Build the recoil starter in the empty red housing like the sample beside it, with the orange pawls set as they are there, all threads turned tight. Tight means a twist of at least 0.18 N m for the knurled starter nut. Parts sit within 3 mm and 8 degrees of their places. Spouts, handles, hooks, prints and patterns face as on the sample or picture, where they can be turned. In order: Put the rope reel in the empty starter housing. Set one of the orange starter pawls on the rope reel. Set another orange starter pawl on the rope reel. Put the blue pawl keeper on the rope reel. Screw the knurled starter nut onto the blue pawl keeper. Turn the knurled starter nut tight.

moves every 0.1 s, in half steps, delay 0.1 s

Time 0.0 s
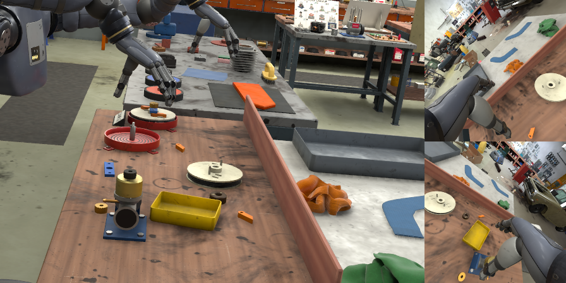C517 R475590613500600500599500489096t515488623i521606624m504606625r487607622l472604602e377536584 L514580727500600500401500511096t515512623i521394624m504394625r487393622l472396602e462565799

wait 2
R497500494500502500500
R494500485502504500500
R491500475502508498500
R486500468502510498500
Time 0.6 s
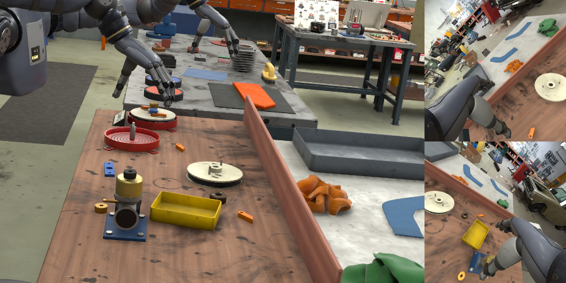C517 R474590610501600501599500486096t515488623i521606624m504606625r487607622l472604602e375538583 L514580727500600500401500511096t515512623i521394624m504394625r487393622l472396602e462565799

R483502462504512499500
R482506456506514499500e472534487
R480512456506516499500
R481516458506516499500
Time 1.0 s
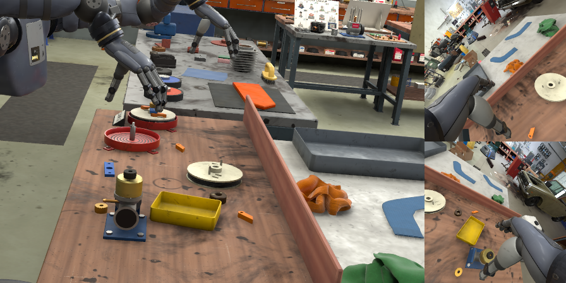C517 R470591601502600505597499476096t515488623i521606624m504606625r487607622l472604602e369546580 L514581727500600500401500511096t515512623i521394624m504394625r487393622l472396602e462565799

R481522464508514499500
R486528470510514499500e484570484
R494532481510512501500e498572486
R499534494510508503500e511574489
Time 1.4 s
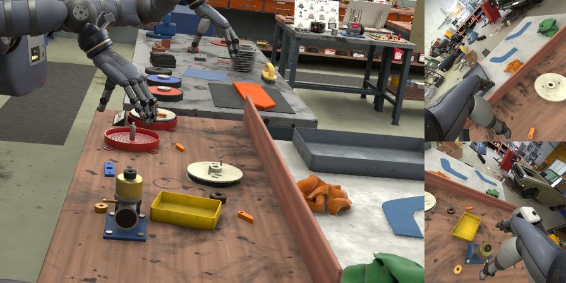C517 R468597595503599512594501466096t515488623i521606624m504606625r487607622l472604602e366561576 L514580727500600500401500511096t515512623i521394624m504394625r487393622l472396602e462565799

R507536507510506503500e523574491
R517534520508502503500e533576494
R524530531506498503500e546572498
R532522542504496503500e559558503
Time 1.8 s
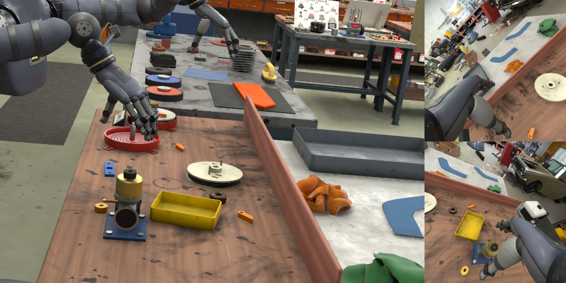C517 R471604599502598519593505464096t515488623i521606624m504606625r487607622l472604602e373577575 L514580727500600500401500511096t515512623i521394624m504394625r487393622l472396602e462565799

R537514554502492502500e563550506
R542506561500490502500e574538511
R543498565496490502500e578526514
R541490565492488499500e575520517
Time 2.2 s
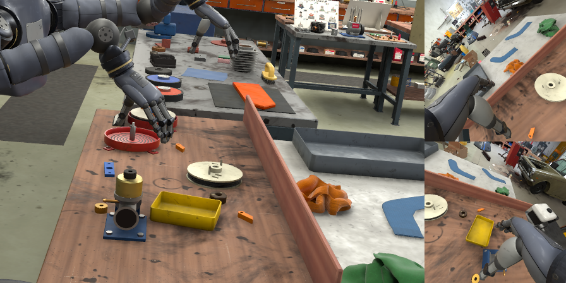C517 R479606612498598519595508471096t515488623i521606624m504606625r487607622l472604602e388586577 L514580727500600500401500511096t515512623i521394624m504394625r487393622l472396602e462565799

R536484564490488499500e573508519
R534480562490490499500e569498520
R530476559490490497500e565492522
R525476553488490498500e557490521
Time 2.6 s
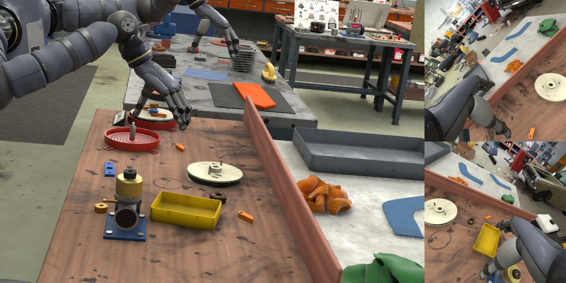C517 R487602625498599511597505478096t515488623i521606624m504606625r487607622l472604602e404586582 L514580727500600500401500511096t515512623i521394624m504394625r487393622l472396602e462565799

R522476546488492498500e551482520
R517478536490494497500e540480517
R512482529490496497500e530484512
R507486521492496497500e521488509
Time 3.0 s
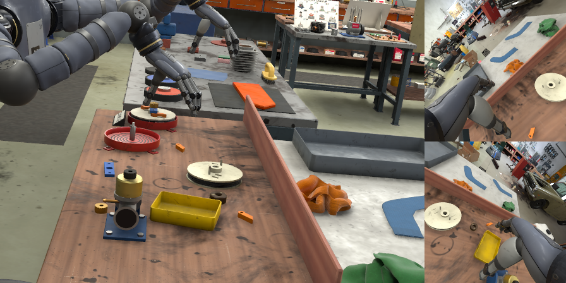C517 R491598633499600502598501483096t515488623i521606624m504606625r487607622l472604602e413582586 L514581727500600500401500511096t515512623i521394624m504394625r487393622l472396602e462565799

R504490514
R503494506
hold
hold
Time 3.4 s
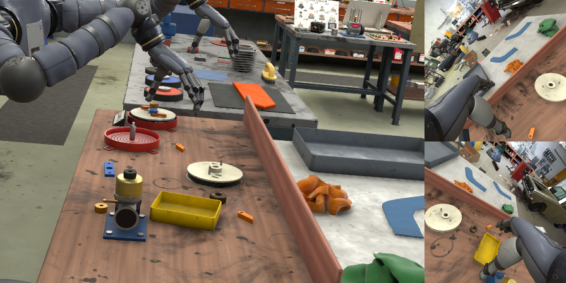C517 R492596635500600500599500484096t515488623i521606624m504606625r487607622l472604602e415581587 L514580727500600500401500511096t515512623i521394624m504394625r487393622l472396602e463565798

hold
Lm500502500
Li498500500m500519499r500511501l500502501
Li496500500m500544485r500542494l502524507
Li495500500m501555462r502564467l506554496
Lm502541456r503551448l507561468
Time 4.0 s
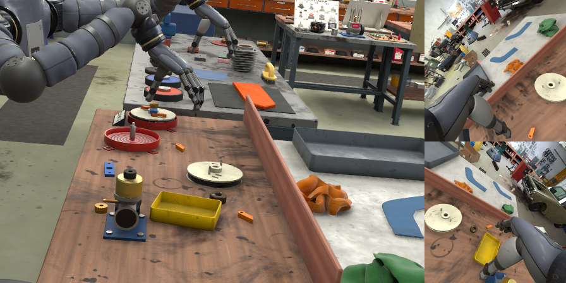C517 R492596635500600500599500484096t515488623i521606624m504606625r487607622l472604602e415581587 L514580727500600500401500511086t515512623i518395624m504427618r487422620l473411608e463565798

Li498500500m502518469l504538454
Lm501504487l502511463
Lm500501494l500500484
Rt500501500i500499500m500499500r500499500 Lt500499500i500501500m500500495r500499495l501500494
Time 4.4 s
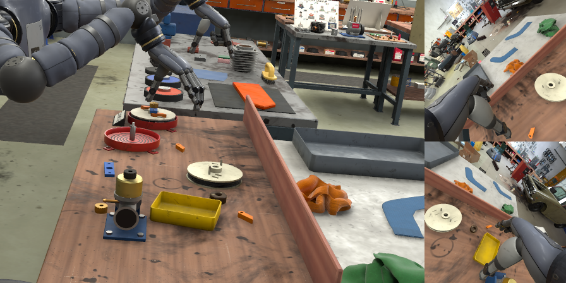C517 R492596635500600500599500484096t515488623i521606624m504606625r487607622l472604602e415582587 L514580727500600500401500511071t515512623i516395624m506456579r490460571l479461563e463565798

R502504504t500509501i500491501m500491500r500491500l500493504 L500500502t500491501i500509501l500500498
R505510509500502500500t500511501i500487501m500488500r500488500l500491505 L501504504t500487501i500511501
R515520522500504500500t500515501i500486501m500488500r500488500l501491504 L499510510t500486499i500515495r500500499
R525532535500506500500t500513500i500488500m500488500r500488500l501490504 L500516516t500488494i500514490
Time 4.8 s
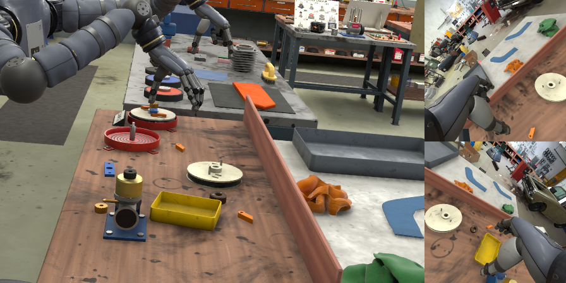C517 R492598636500600500598500483083t515497624i521594625m504597625r488597622l472597606e417583588 L514581727500600500401500511056t515502624i516405625m506456574r490459567l479461560e462566800

R534546548498510500500t500512500i500489500m500488500r500488500l500492503 L503522524t500487486i500514483
R544560561498512500500t500513500i500489500m500488500r500488500l500490502 L506528530t501489484i501511487
R551570570500514500500t500505500i500495500m500490500r500490500l500490500 L506534535t501490488i501510493
R554574576500514500500t500503500i500495500m500495500r500495500l500497499 L505540542t501488494i501510498
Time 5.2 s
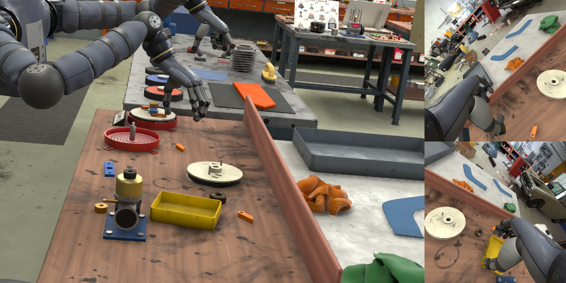C517 R501609647499600500597500475053t515513624i521580626m504582625r488582622l473585610e428588598 L515586733500600500401500511030t516486610i516424608m506456574r490459566l479461560e460570805

R554576578500514498500t500503500m500496500r500497500l500497499 L504544548t501490498i501505500
R554576578500514498500t500504500i500497500m500499500l500498500e554528576 L505548552t501491500i501505500
R552574576500514498500t501517498i500491499m500495499 L505550552t500499500i500502500
R549570572500514498500t500504500i500497500m500498500 L506548548t500496498i502509496m500500498r500500498l500499498
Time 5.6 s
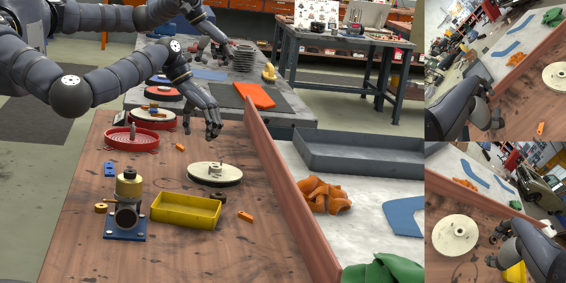C517 R513625664499600500594501465045t515517624i521577626m504577625r488578622l472580609e440595614 L516596743500600500401500511015t517474607i517432608m506456574r490459566l479461560e455576815

R544562563500514498500t500497500i500502500m500501500 L505542542t500500499i500502500m500501500r500501500l501500500
R537550550500510500500m500502500 L505534536t500498500m500500501
R526534533500508500500 L502526528t500495499i500505499m500500499r500500499l501500500
R514520518 L501520522t500499501i499499501m500500501r500499500l500500501
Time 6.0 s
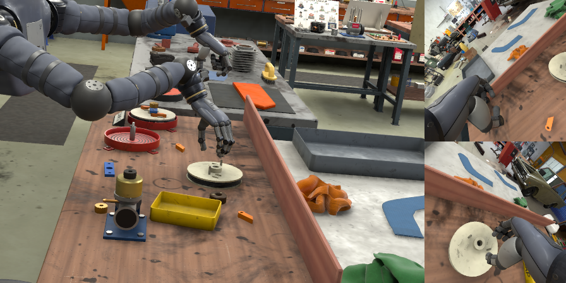C517 R521638677499600499590501457044t515518624i521576625m504577625r488578622l472579609e446600629 L517605752500600500401500511011t517472606i518435607m506457574r490460566l479461559e450580821

R505510509 L500516514t501496499i501504499m500500499r500499499l500500499
R502504504 L501510508t500502501i499496501m500500501r500500501l500500501
L501504504
hold
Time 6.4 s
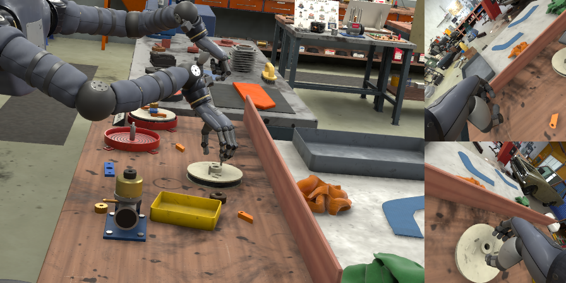C517 R523640679499600499590500456045t515517624i521577625m504577625r488578622l472579609e446600630 L517608755500600500401500511008t518470606i518436607m506457574r490460566l479461559e448581822

Li500499501
hold
R500500500
R500502500
R500508500
R498516500
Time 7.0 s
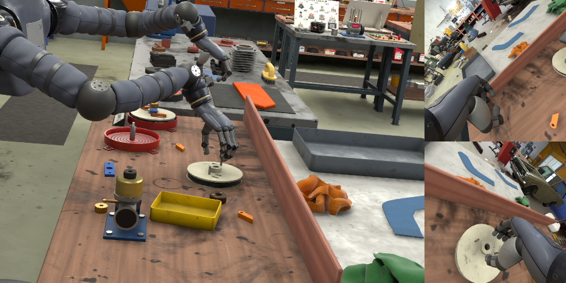C517 R523641679500600499590500456045t515517624i521577625m504577625r488578622l472579609e446600630 L517608755500600500401500511011t517471606i518434608m506457574r490460566l479461560e448581823

R498524500
R500528500
R500530500e496508501
R500524500e498504498
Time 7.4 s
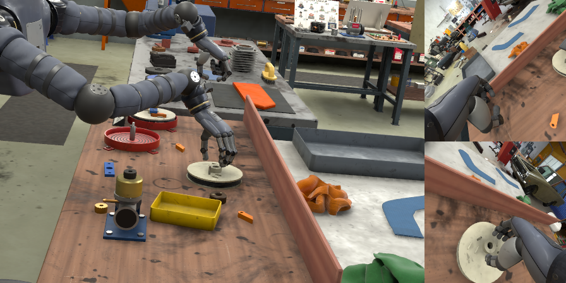C517 R523646679500600499590500456045t515517624i521577625m504577625r488578622l472579609e445603631 L517608755500600500401500511011t517471606i518434608m506457574r490460566l479461560e448581823

R500516500 Le500496500
R500508500
R498504500
hold
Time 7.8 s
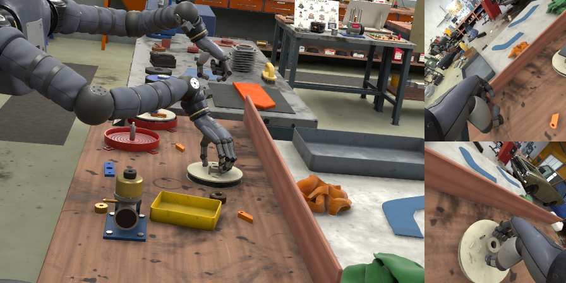C517 R523649679500600499590500456045t515517624i521577625m504577625r488578622l472579609e445603631 L517608755500600500401500511011t517471606i518434608m506457574r490460566l479461560e448580823

hold
Rt500501500i500499500r500499500l500499500
Rt500510500i500491500m500491500r500491500l500490500
Rt500512500i500488500m500489500r500488500l500488500
Rt500501500i500498500m500499500r500494500l500495500
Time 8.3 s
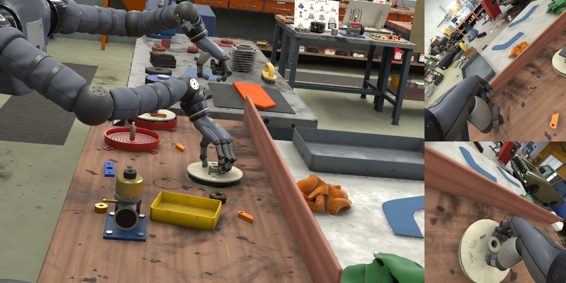C517 R523649679500600499590500456036t515522624i521572626m504572625r488573622l472574609e445603631 L517608755500600500401500511011t517471606i518434608m506457574r490460566l479461560e448580823

Rt500506499i500497499m500501500r500498500l500498500
Rt502519494i500492497m500498498
Rt503532489i499483495m500491497r500497500l500497500
R500494500t502525492i499485496m500492498
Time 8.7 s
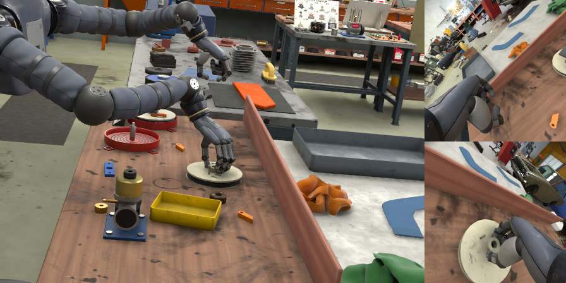C517 R523649679499600499590500456029t515527624i521570625m504571625r488568622l472569609e445603631 L517608755500600500401500511011t517471606i518434608m506457574r490460566l479461560e448580823

R500484500t502522493i499484496
R495468505t502523492
R484452514500496500500t503526490i499482495m501491497
R464444533500492500500
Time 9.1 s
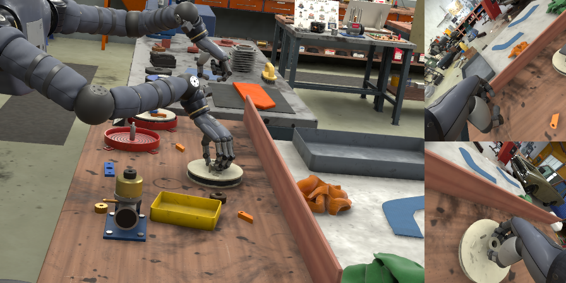C517 R522645680499600499590500456028t515528624i521570625m504571625r488565622l472567609e446601630 L517608755500600500401500511011t517471606i518434608m506457574r490460566l479461560e448580823

R442448554500486500500t503527490i499480494m501490497r500498500l500498500
R426460570500482500500
R419468577500480500500e505500511
R414474581500478500500e508500519
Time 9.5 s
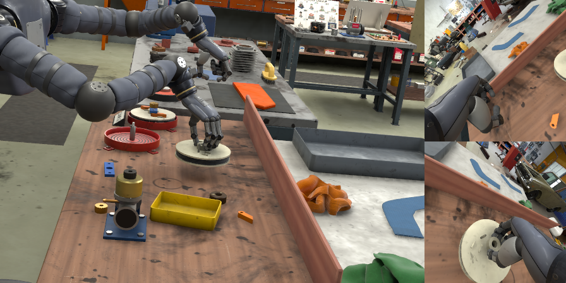C517 R509635692500600499594500466028t515528624i520570625m504571625r488564622l472566609e446601631 L517608755500600500401500511011t517471606i518434608m506457574r490460566l479461560e448581823

R412478582500478500500e509502527
R412480582500478502500e512494533
R412480584500478502500e522462533
R414480583500478500500e529440539
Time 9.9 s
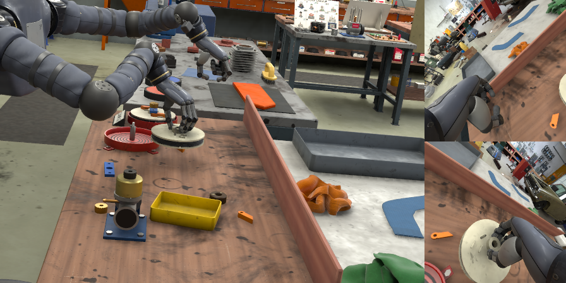C517 R490631710500600500598500482028t515528624i520570625m504571625r488564622l472566609e449598638 L517608755500600500401500511011t517471606i518434608m506457574r490460566l479461560e448580823

R414480581500478500500e528436547
R415482579500480502500e523440558
R419482575500480502500e520438560
R429492563500482502500e513454555
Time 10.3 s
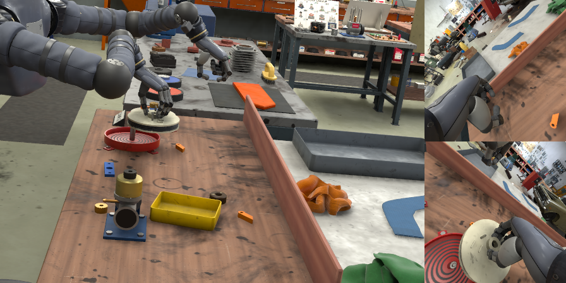C517 R471627727500600499600500498028t515528624i520570625m504571625r488564622l472566609e455584649 L517608755500600500401500511011t517471606i518434608m506457574r490460566l479461560e448581823

R444502551500486500500e506484548
R464510533500490500500e501502536
R484514514
R496512502
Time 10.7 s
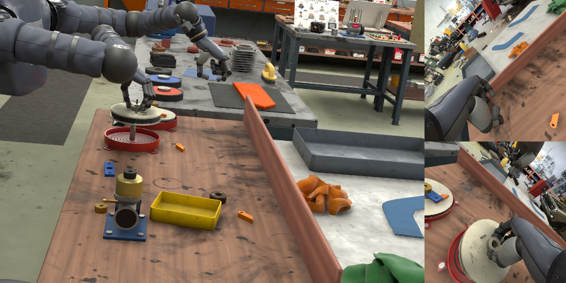C517 R461628737501600499600499507028t515528624i520570625m504571625r488564622l472566609e455583657 L517608755500600500401500511011t517471606i518434608m506457574r490460566l479461560e448581823

R500506500
hold
hold
R498498500
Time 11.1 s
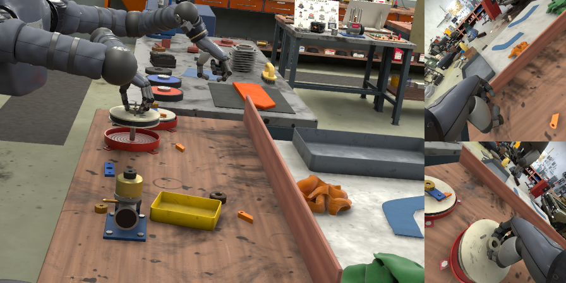C517 R461630737500600499600500508028t515528624i520570625m504571625r488564622l472566609e455584657 L517608755500600500401500511011t517471606i518434608m506457574r490460566l479461560e448581823

R498502500498502500500
R496506501496504501500
R498514500
R498524500
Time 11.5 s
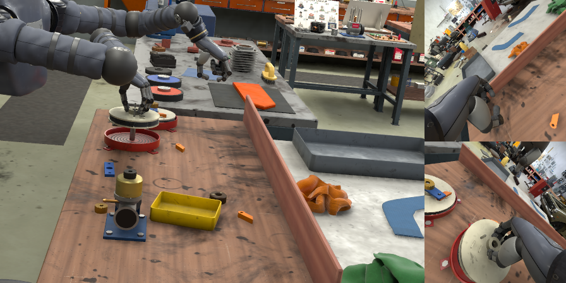C517 R460631737500600498600500506028t515528624i520570625m504571625r488564622l472566609e455584658 L517608755500600500401500511011t517471606i518434608m506457574r490460566l479461560e448581823

R500530500
R500530500t502527491i500481495m500489497
R500530500
R498530500e494526503
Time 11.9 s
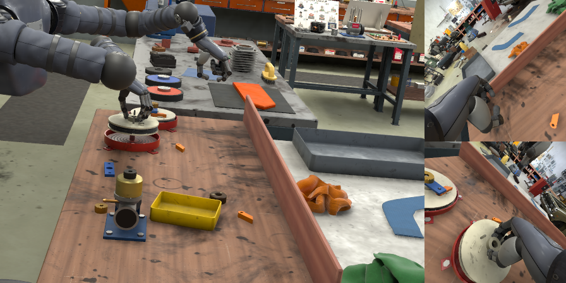C517 R460638737500600497600500506028t515528624i521570625m504570625r488564622l472566609e454588658 L517608755500600500401500511011t517471606i518434608m506457574r490460566l479461560e448581823

R498530500e490542501
R500528498t503526491i499483495m501490496e488548498
R500520498t503524492i499484496m501491497e488540500
R500510500t503523493i499485496e490528503
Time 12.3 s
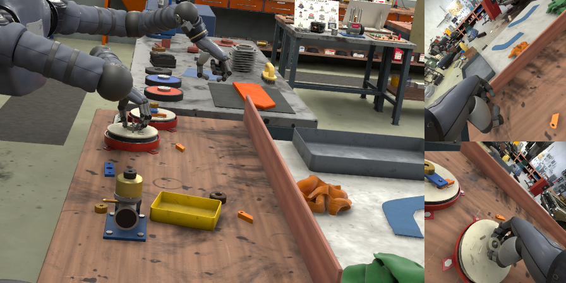C517 R460645737500600497600500506028t514527624i522569626m504570625r488564622l472566609e452597658 L517608755500600500401500511011t517471606i518434608m506457574r490460566l479461560e448581823

R500502500
R498500500t503522493m500492497
Ri499486496
R498500500498500500500t503521493
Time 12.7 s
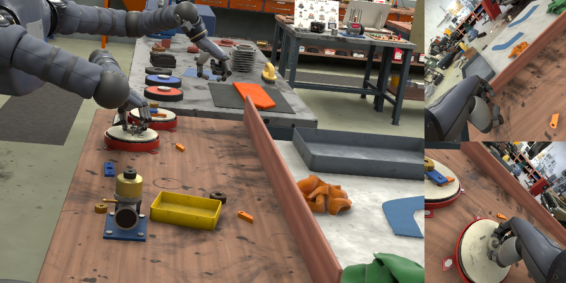C517 R460646737500600498600500506028t514527624i521569626m504570625r488564622l472566609e452599657 L517608755500600500401500511011t517471606i518434608m506457574r490460566l479461560e448581823

Rt503523492i499485495m500491497
Rt503525492i499484495
Rt503520494i499487497m500493498
Rt501507498i500496499m500498499 L498502498
R500498498t500499500i500501500m500501500r500501500l500501500 L498504496500498500500
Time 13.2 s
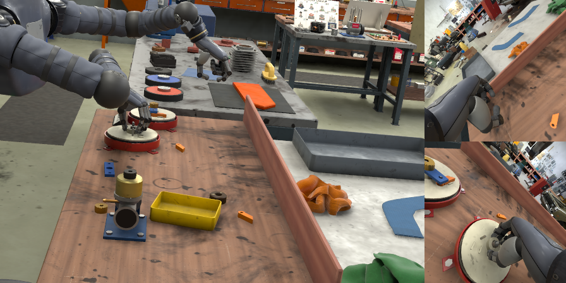C517 R460646737500600497600500506029t514527624i521570626m504571625r488564622l472566609e452599658 L517608755500600500401500511011t517471606i518434608m506457574r490460566l479461560e448581823

Rt500498500i500502500m500502500r500503500l500503500 L496508497500496500500
R500498500t500497500i500503500m500503500r500504500l500504500 L495514493500494500500
R500498500t500496500i500504500m500504500r500505500l500505500 L493520489500492500500
R500496500t500491500i500507500m500506500r500511500l500512500 L490524487500490500500
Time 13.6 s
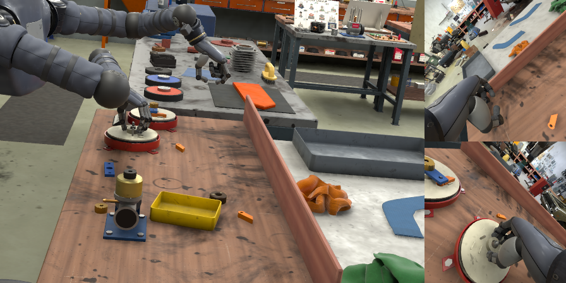C517 R460645737500600497600500506036t514523624i521573626m504574625r488568622l472569609e452599658 L516611754500600500400500506011t517471606i518434608m506457574r490460566l479461560e449582822

R500490498i500504500m500503500r500511500 L486528486500488500500
R500480498t501495500 L486534484500486500500e507508489
R506466485r500503500 L484540482500484500500
R514456468 L481544478500482500500
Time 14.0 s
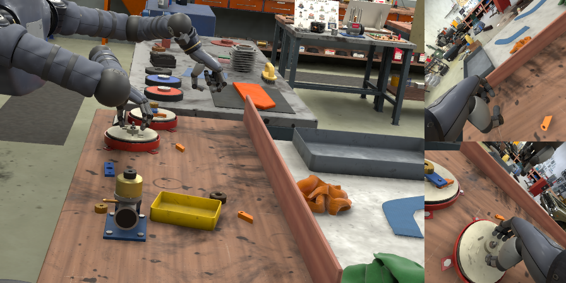C517 R461641736500600497600500506047t515516624i522577626m503577625r488578622l472580609e452597657 L513619750500600500400500496011t517471606i518434608m506457574r490460566l479461560e450585820

R529456440 L481548474500480500500
R542464414502500500500 L480550472500480500500
R547474397e486476389 L478552472500480500500
R549482391e475476384 L479552474502478500500
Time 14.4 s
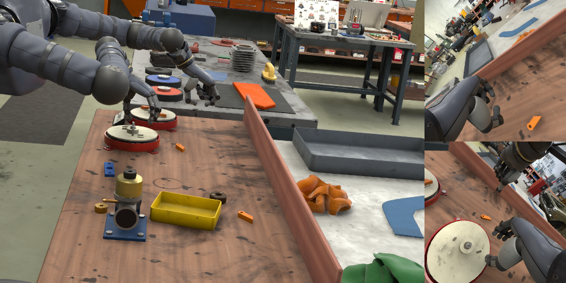C517 R469633719500600498600500506047t515516624i522577626m503577625r488578622l472580609e451592638 L509630745500600499402500481011t517471606i518434608m506457574r490460566l479461560e452591815

R551486391e463482386 L477552475502478500500
R551488391e456480391 L479552474500478500500
R552490389 L479550476500480500500
R552490389502500500500 L481546478500482500500
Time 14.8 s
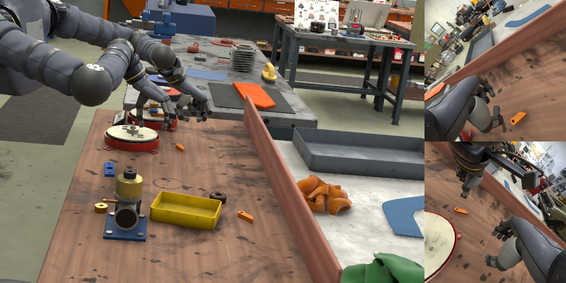C517 R480630695500600498600500506047t515516624i522577626m503577625r488578622l472580609e442588615 L504641739501600500406500465011t517471606i518434608m506457574r490460566l479461560e455597808

R553490391 L483542480500484502500e507520473
R551490391 L486536482500484502500
R551490391 L488530485500486500500
R551490391 L489526489500490500500
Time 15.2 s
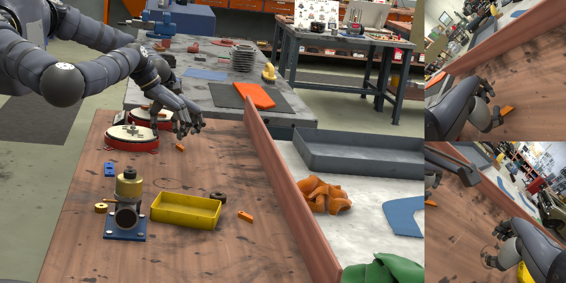C517 R492628671500600499600500506047t515516624i522577626m503577625r488578622l472580609e429585598 L501649735500600500411500454011t517471606i518434608m506457574r490460566l479461560e456602802

R549490395e452482456 L491520491500492500500
R546490401502502500500e459482465 L493516493500494500500
R540492416 L495510495500496500500
R530494436 L498506496
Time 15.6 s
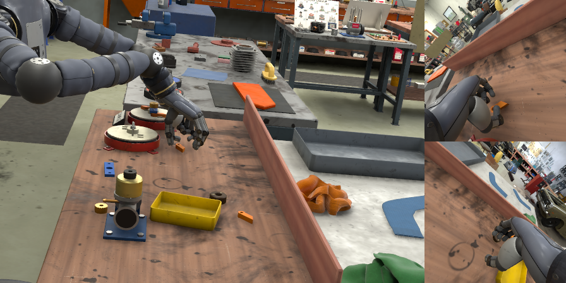C517 R502626650500600500600500505047t515516624i522577626m503577625r488578622l472580609e421582591 L499653734500600500413500450011t517471606i518434608m506457574r490460566l479461560e456605799

R521496457 L500502500500498500500
R511498474
R505498489
R501500496500500500500 L498500500
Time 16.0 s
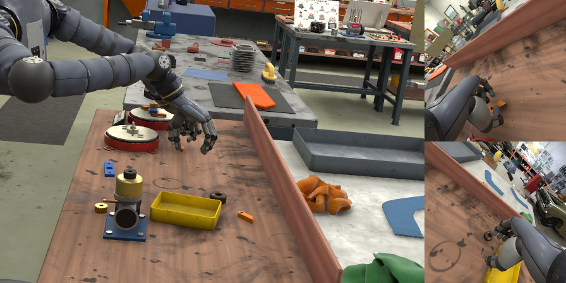C517 R505626643500600500600500505047t515516624i522577626m503577625r488578622l472580609e419582589 L499653734500600500414500449011t517471606i518434608m506457574r490460566l479461560e456605799

R500500500
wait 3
Ri499501500
Rt500494501i498508501m501490495r500494498l501499500
Rt500484501i497519501m501474480r501477487l503484497
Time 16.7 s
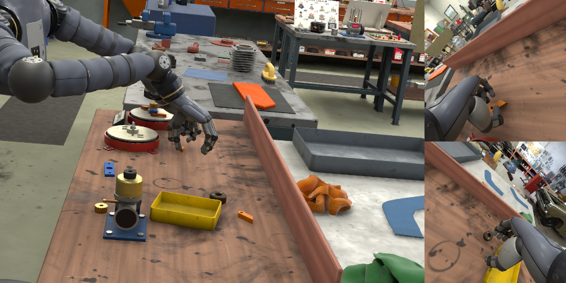C517 R505626643500600500600500505047t515516624i521578626m504577625r488578622l472580609e419582589 L499653733500600500414500449011t517471606i518434608m506457574r490460566l479461560e456605799

Rt500476499i495521499m502468460r502465467l506464482
Rt500478498i495519497m502480461r502471453l506461460
Rm501492474r502485463l504478455
Rm500499488l501495471
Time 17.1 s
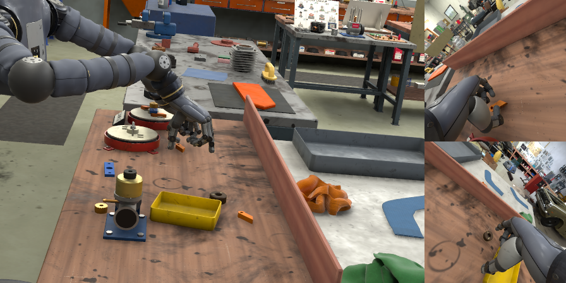C517 R505626643500600500600500505068t515490624i515603625m506545584r490541580l479539580e419582589 L499653734500600500414500449011t517471606i518434608m506457574r490460566l479461560e456605799

Rm500499494l500501489
Rm500500496r500501495l500501497
hold
Rr500500498
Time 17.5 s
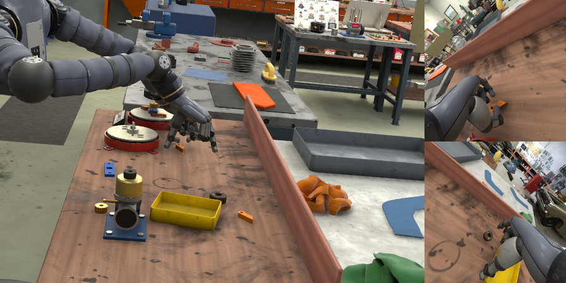C517 R505626643500600500600500505072t515488623i515605624m506544575r490540568l479539560e419582589 L499653734500600500414500449011t517471606i518434608m506457574r490460566l479461560e456605799

Rr500500499 L500502500
L500508500
L500514498
L500522498
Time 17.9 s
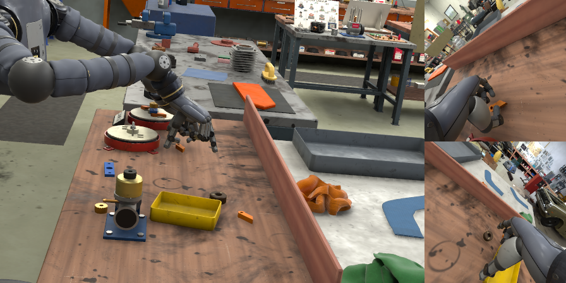C517 R505626643500600500600500505072t515488623i515605624m506544574r490540567l479539560e419582589 L499654734500600500414500449011t517471606i518434608m506457574r490460566l479461560e456606799

L498526500
L498520500
L500512500
hold
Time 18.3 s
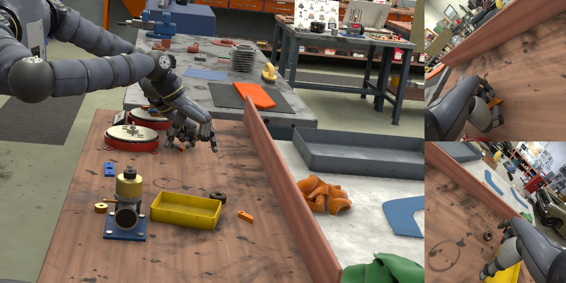C517 R505626643500600500600500505072t515488623i515605624m506544574r490540566l479539560e419582589 L499659733500600500414500449011t517471606i518434608m506457574r490460566l479461560e455608798

hold
hold
R502502498500498500500t500507502i500488502 Lt500495500i500505500
R506502497498496500500t500512501i500483499
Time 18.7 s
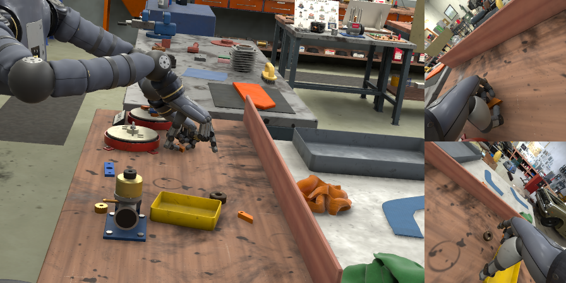C517 R505626643500600500600500506070t515489623i515603624m506544574r490540566l479539560e419582589 L499659733500600500414500449010t517471606i518435608m506457574r490460566l479461560e455608798

R511506493496494501500i500485497 Li500505500
R515508488496492499500t500510499i500488488 Li501505500
R520512483496488499500t500509494i501488484 Li501506500
R526516481494486499500t500512488i501490487 Lt500501499i500502498r500500499l500500499
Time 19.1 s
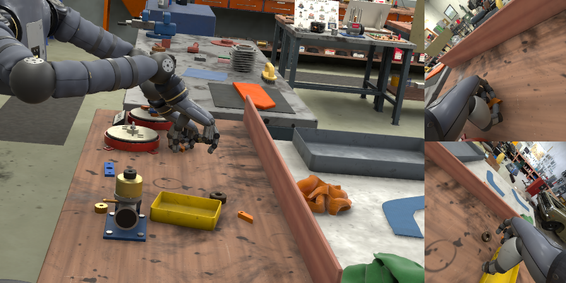C517 R508628640501600497599500512043t515504623i515580614m506544574r490540566l479539560e420582590 L499659733500600500414500449004t517467607i518440609m506457574r490460566l479461560e455608798

R533518478492484499500t501512484i502491494 Lt501497498i501504497m500500497r500500497l500500497
R537520473490480499500t501510488i501491499 Lt501494496i501505495
R542524466490476497500t501512493i501495500 Li501505497m500500497r500500497l501500497
R546528464489474495500t501510498i501495500 L500498500t500493497i501508497m500500497r500500497l501499497
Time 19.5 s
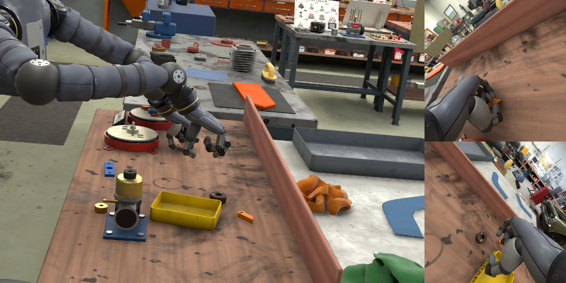C517 R517632634502599490596501527023t516518607i517570608m506544574r490540566l479539560e423584592 L499659733500600500414500449003t518467605i518440607m506457571r491460563l479461557e455608798

R550528461487474494500t501509499i500498500 L500490500m500500497
R550528461487472494500t500498499i500497499m500500499r500500499l500500499 L500478500500502500500m500500497r500500497l500500498
R550528461487472494500t500497500i500498500m501500500 L496458502500506500500t501493497m500500497r499500497l500500498e507476509
R550528461487472494500t500501500 L491442505500512500500e506468519
